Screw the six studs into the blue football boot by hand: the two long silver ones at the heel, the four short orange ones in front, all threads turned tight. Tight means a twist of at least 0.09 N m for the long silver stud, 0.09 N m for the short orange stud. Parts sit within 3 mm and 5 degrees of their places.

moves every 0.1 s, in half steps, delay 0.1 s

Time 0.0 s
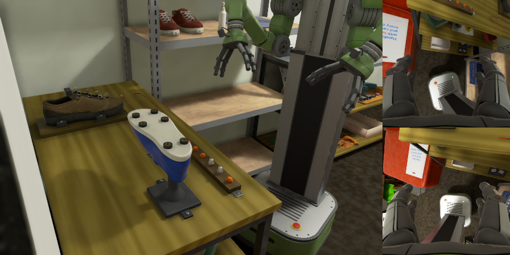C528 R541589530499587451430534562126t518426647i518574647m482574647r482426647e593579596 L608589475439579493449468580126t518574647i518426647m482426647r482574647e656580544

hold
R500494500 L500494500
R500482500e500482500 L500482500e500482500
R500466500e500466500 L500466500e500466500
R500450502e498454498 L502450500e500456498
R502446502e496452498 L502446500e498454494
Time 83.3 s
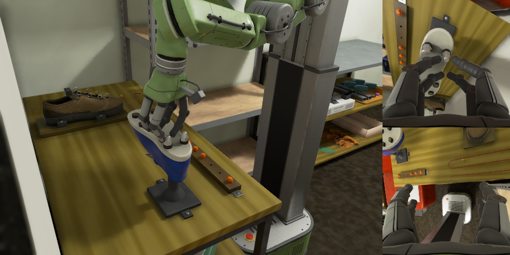C528 R492569542482587455455534583126t518426647i518574647m482574647r482426647e563560585 L485585403486599509444500417018t519517646i518483646m482488644r482510644e548533450

L497498488502392500500i500499501m500495502
L499498488502392500500t500501500r500504501
L503498490500392500500
L505500490500392500500
L508498492500392502500m500499500
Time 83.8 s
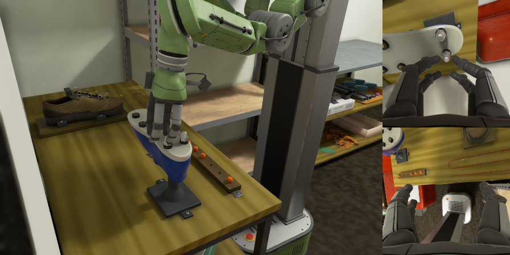C528 R492569542483587455455534583126t518426647i518574647m482574647r482426647e563560585 L485585399484599494536500407021t519518646i518481647m482482646r482518646e550539454

L510498491500392502500
L512500493500390500500
L512498495500392500500
L514498497500392500500
L516498499500392500500
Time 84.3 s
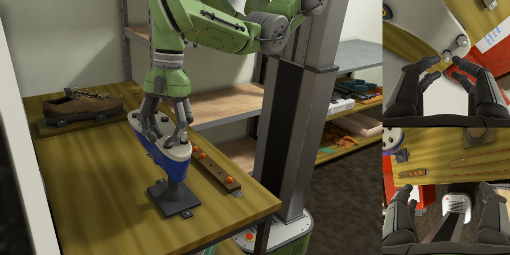C528 R492569542482587455455534583126t518426647i518574647m482574647r482426647e563560585 L487585396496598483597500477021t519518646i518481647m482482646r482518646e548540456

L516500503500392500500
L514502507500392500500
L512502507500392502500
L513502509500394502500
L511504509500408500500
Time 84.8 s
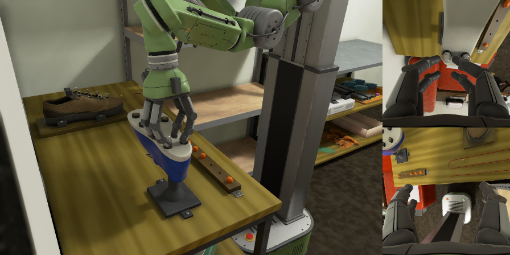C528 R492569542482587454455534583126t518426647i518574647m482574647r482426647e563560585 L491586397511599487574500567021t519518646i518481647m482482646r482518646e543537454

L509504510500430500500
L504502506500460500500
hold
L502498504500498500500
hold
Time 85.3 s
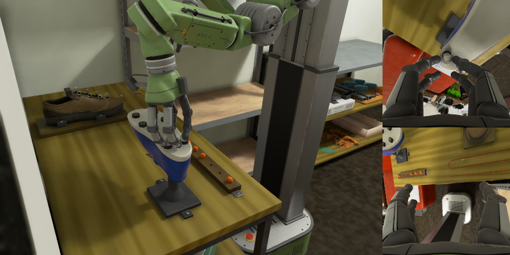C528 R492569542482587455455534583126t518426647i518574647m482574647r482426647e563560585 L492587399516598493540500592021t519518646i518481647m482482646r482518646e541534452

hold
L502498502500502500500t500498500i500503500m500502500r500498500
L502498500500504500500t500495500i500505500m500504500r500496500
L502498500500508500500i500506500m500504500r500495500
L500498500500516500500t500495500i500506500m500504500r500495500
